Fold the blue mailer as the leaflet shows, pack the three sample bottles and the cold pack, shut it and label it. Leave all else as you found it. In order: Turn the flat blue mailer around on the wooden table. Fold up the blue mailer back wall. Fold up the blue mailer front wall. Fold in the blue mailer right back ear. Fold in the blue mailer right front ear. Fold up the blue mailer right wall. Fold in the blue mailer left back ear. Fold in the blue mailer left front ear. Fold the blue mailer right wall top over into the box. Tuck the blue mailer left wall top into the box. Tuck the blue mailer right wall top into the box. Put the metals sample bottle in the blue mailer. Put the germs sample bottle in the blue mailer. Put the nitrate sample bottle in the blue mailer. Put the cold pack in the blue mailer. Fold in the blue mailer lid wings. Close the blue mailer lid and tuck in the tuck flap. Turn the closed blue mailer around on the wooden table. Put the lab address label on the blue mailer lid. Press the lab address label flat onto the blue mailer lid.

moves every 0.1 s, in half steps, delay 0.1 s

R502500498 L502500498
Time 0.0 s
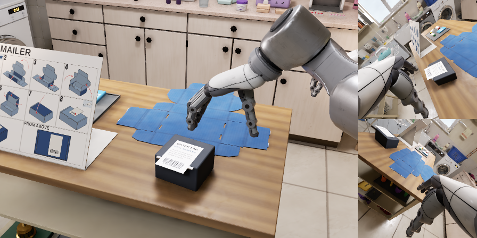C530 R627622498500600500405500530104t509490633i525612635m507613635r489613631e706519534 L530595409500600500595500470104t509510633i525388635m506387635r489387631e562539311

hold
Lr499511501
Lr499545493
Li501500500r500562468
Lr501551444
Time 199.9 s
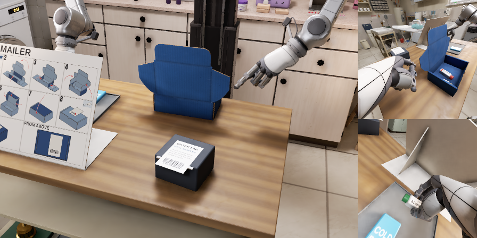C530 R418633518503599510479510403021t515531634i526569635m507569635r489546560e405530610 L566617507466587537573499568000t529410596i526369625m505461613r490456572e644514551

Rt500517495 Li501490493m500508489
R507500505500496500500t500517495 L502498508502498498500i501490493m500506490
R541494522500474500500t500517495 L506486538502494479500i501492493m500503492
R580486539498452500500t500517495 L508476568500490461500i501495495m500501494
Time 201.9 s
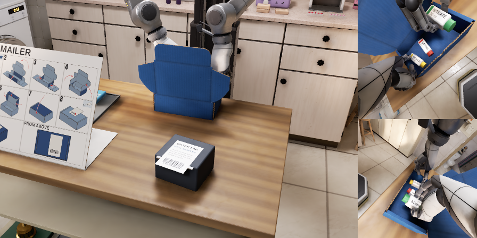C530 R507629533491600503595510471021t515531634i526569635m506569635r489547560e451511576 L547632543535584541527449582000t529409594i529345604m505465579r490456572e598511537

R504586497498500498500t499517496 Lm501498496
R496558501t499517495 Lm500498496
R496528503t499517495 Lm500498496
Rt502519494 Lm500498496
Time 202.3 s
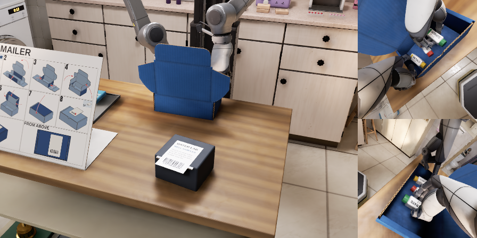C530 R508642532492600501596508472021t515530635i526567635m507567634r489547560e451523576 L547632543535585540527450582000t529408593i529345604m505463577r490456572e598511537

R495524503t502519494 Lm500498496
Rt502519494 Lm501497496
Rt502519495 L500502500
Rt502520495 Lm500497497
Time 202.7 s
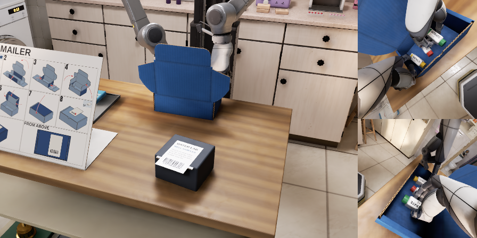C530 R508643532493600500596507472021t515529634i526567635m507566634r489547560e450523577 L547632543535584540527450582000t529408593i529345604m506461573r490456572e598511537

R493516506t502520495 Lm500497497
R491502506t502520495 Lm500497497
R489496506t502519495
R487498507t502518495m500492497
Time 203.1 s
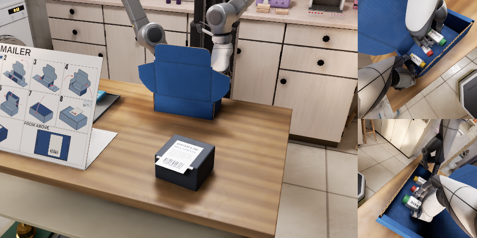C530 R507642532492600501596508471021t515530634i526568635m507568635r489547560e450522576 L547632542535584540527449582000t529409594i529345604m505458570r490456572e598512537

R491502506t501517495
R495508505t501517495
R498514502t501518495
R498516502t502517495
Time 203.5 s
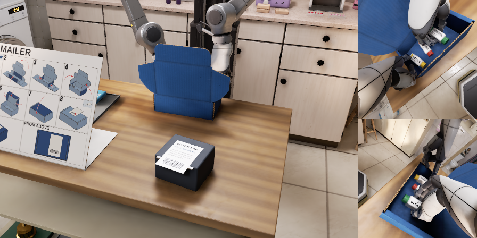C530 R506643533491600502595509471021t515530634i526568635m507568635r489547560e450522576 L547632542535584540527450582000t529409594i529345604m505457570r490456572e598511537

R498512502t502517495
R500506502t502517495
Rt502517495
Rt502517495m499491496
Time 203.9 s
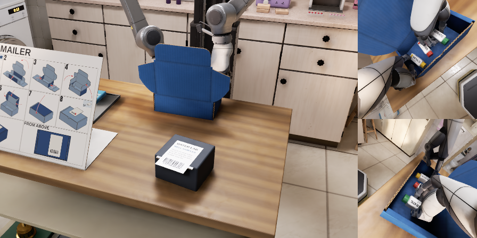C530 R506645533491600502595509471021t515530634i526568635m507568635r489547560e450524576 L547632542535584540527450582000t529409594i529345604m505457570r490456572e598511537

Rt502517495
R500502502t502517495 L500502502
R498504502t502517495 L500506502
R500504502t502518495 L498508502
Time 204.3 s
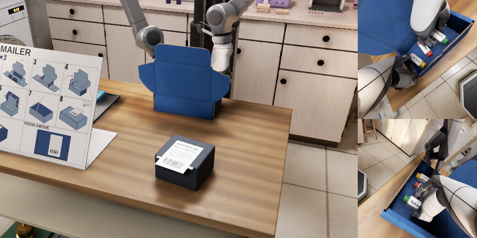C530 R506645533491600502595509471021t515530634i526568635m507568635r489547560e450524576 L547633542535584540527449582000t529409594i529345604m505457570r490456572e598512537

Rt502517495 L498510502
Rt502517495 L496508503
Rt502517495 L489504506
Rt502517495 L483502508i501500501
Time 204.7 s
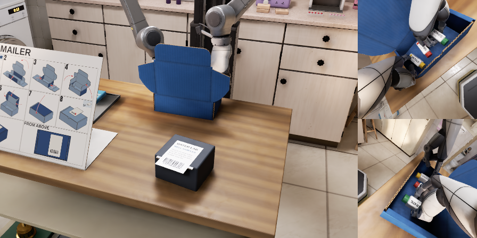C530 R506646533491600502595509471021t515530634i526568635m507568635r489547560e450524576 L546634543535585540527450582000t529409594i528345604m505457570r490456572e597513537

Rt502517495 L481502508i502501502
Rt502517495 L487496507
Rt502517495 L495484505i503501501
Rt502517495 L500482502i502498497
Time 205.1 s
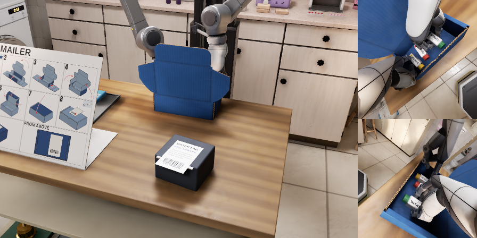C530 R506646533491600502595509471021t515530634i526568635m507568635r489547560e450524576 L543632544535585540527450582000t529409594i530346606m505457570r490456572e595512537

Rt502517495 Li500499498
Rt502517495 L500500502i498500500
Rt502517495
Rt502517495
Rt502517495
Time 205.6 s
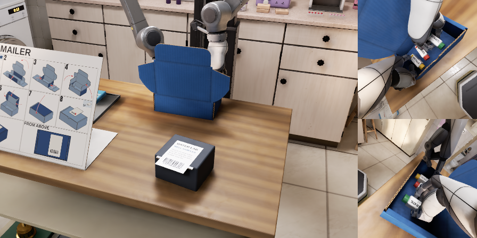C530 R506646533491600502595509471021t515530634i526568635m507568635r489547560e450524576 L543631544535584540527450582000t529409594i529345605m505457570r490456572e595511537

Rt502517495
R499500504t501517495
Rt501517495
Rt501517496m500491496
Rt501517496
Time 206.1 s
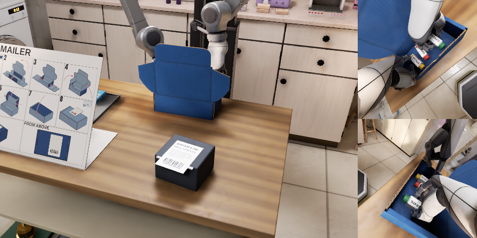C530 R506646533491600502595509471021t515530634i526568635m507568635r489547560e450524577 L543631544535584540527449582000t529409594i529345605m505457570r490456572e595511537

Rt501517496
Rt501513497i499494498m499493497 L500494502t495517519i500519516m500502516
Rt500504499i500498499m500498499 L507462505t486564540i498565531m500481555
R500498502t500500499i500501500m500501500 L517432503500502502500t487560534i498564526m501468559e528438508
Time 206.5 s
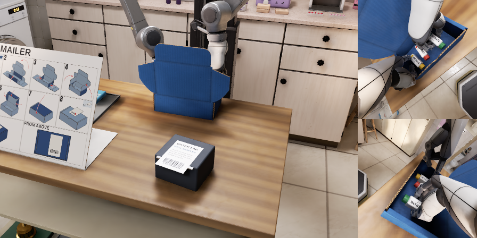C530 R506646533491600502595509471022t515530635i526568635m507568634r489547560e450524577 L543629544535584540527449582000t526418606i529358617m505460580r490456572e596508537

R500494502t500499500 L534432485500506518500t492542517i498543510e581444516
R500482502i500501500m500501500 L548448464499510535500t497519503i498520501m501480511
R500442502t500499500i500501500 L561460449499514543500m501489505
R491406506t500498500i500503500m500503500 L564468442499514545500t499506501m501493503
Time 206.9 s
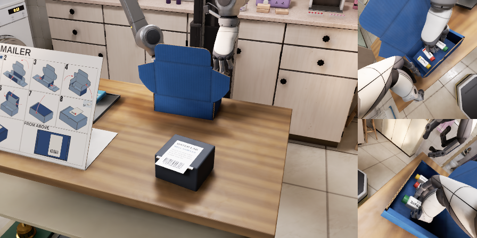C530 R506642533491600502595509471025t515528635i526569635m507570635r489547560e449518577 L550616538522590538540456580036t515474634i526418636m506425633r490456572e621500543

R459410519t499495500i500507500m500507500r500499503 L561472440500514547500e640514557
R423438530502500498500t499492499i500510500m500510500r500499505 L556480437498514547500e607514551
R399468537501498496500t499491499i500512500m500511500r500499506 L543498432498514547500e551500528
R388490540501498496500t498490500i500511501m500511501r500499506 L530516426500514547500
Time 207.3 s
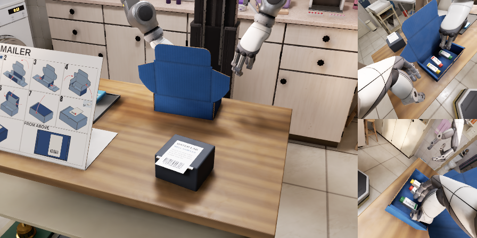C530 R494625537492600501595508471041t514522634i526578635m507578635r489545564e437504584 L562611524494593536562475575042t514478634i526421636m507420635r490456572e643501552

R380504533501500496500t498490500i500511500m500511500r500499505 L521524416496512548500e438492468
R380510523501500494500t498489500i500511500m500511500r500499504 L517522417495510544500e455532471
R382516510499498494500t499491500i500509500m500509500e452516533 L515518456499508527500
R383520498499498496500t499495500e450538533 L510510490500502510500
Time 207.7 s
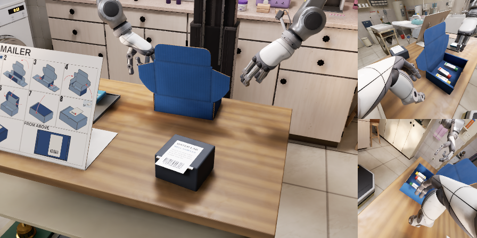C530 R469625543496600500596504472068t512508634i526593636m507593635r489544570e422504593 L565615507468587537573498568042t514478634i526421636m507420635r490456572e633503547

R382524494499500496500e447554538
R380526492499500496500e449566539
R380526490499498496500r500500501e453576540
R390524490499498496500e465576536
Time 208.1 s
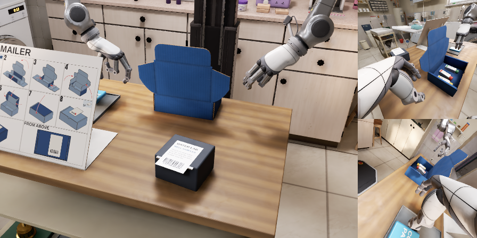C530 R443630541499600499596501473075t511505634i526596636m507596635r489544571e411517602 L565615507466587537573500568042t514478634i526421636m507420635r490456572e634504547

R432516496e480552522
R480506500
hold
hold
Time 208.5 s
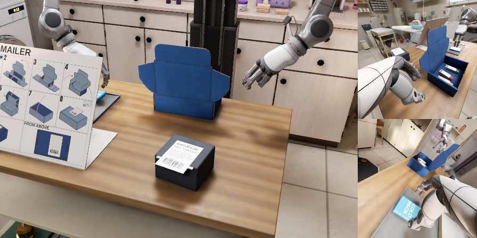C530 R431633540501600499597499474075t511505634i526596636m507596635r489544572e408523606 L565615507466587537573500568042t514478634i526421636m507420635r490456572e634504547

hold
hold
R502532500500506500500e500536502
R502562498500512500500e500570508
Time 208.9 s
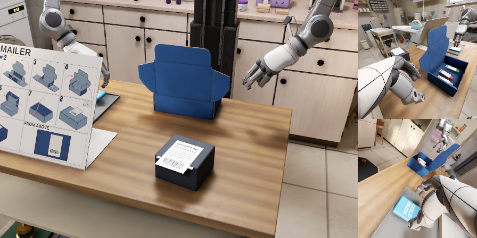C530 R431633540501600499596499473075t511505634i526596636m507596635r489544572e408526606 L565615507466587537573500568042t514478634i526421636m507420635r490456572e634504547

R502568500e504574509
R502554502
R503530504
hold
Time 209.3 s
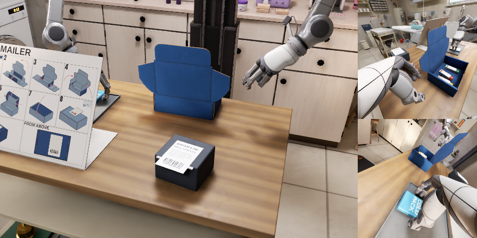C530 R431646539501600500595499469075t511505634i526596636m507596635r489544572e409537607 L565615507466587537573500568042t514478634i526421636m507420635r490456572e634504547

hold
Rm500501500
Rt500502500m500498500
Rt501505500i500496499m500495500
Rt501509500i500492499m500491500
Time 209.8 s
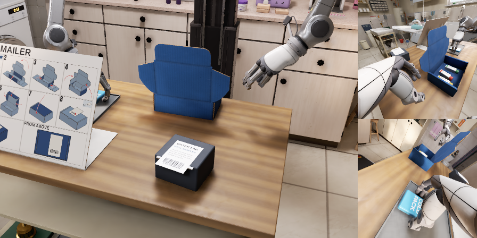C530 R431646539501600499595499469075t511505634i526595635m507596635r489544572e409537607 L565616507466587537573500568042t514478634i526421636m507420635r490456572e634504547

Rt502512500i500490500m500488500
Rt502513500i500490500m500488500
Rt502512500m500489500
Rt502512500i500495500m500501500
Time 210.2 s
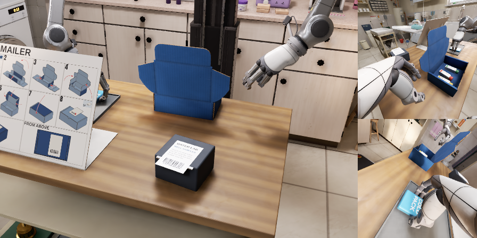C530 R431646539500600499595499469057t512511634i526584635m507584635r489544572e409537607 L565615507466587537573500568042t514478634i526421636m507420635r490456572e634504547

Rt500503500i499499500m500499500
Rt500510500i499496500m499496499r500500498
Rt501516498i499493499m499491498r500500497
R500504502t501518498i499492499r500500497
R500494502t501520498i499491499m500491498r500500497
R501478504t501519498i499490499m500490498r500500497
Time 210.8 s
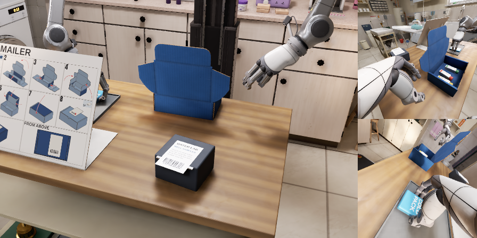C530 R431646539500600499595500469055t512512634i526584635m507584635r489544568e409537607 L565616507466587537573500568042t514478634i526421636m507420635r490456572e634504547

R500450502t501519498r500500497
R501434504t501519498r500501497e480456514
R500454502t501519498r500501497e486476513
R500484502t501519498r500501497
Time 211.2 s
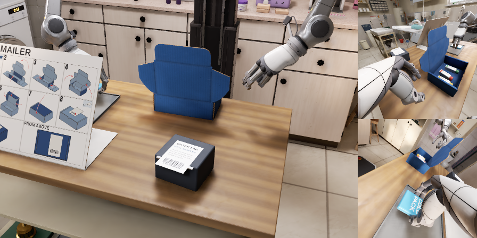C530 R431635540500600499595499469055t512512634i526583635m507584635r489545564e405529610 L565615507466587537573500568042t514478634i526421636m507420635r490456572e634504547

Rt501519498r500501497
Rt500519498
R509498502t500519498m500491498r500501498
R551486508t500519498
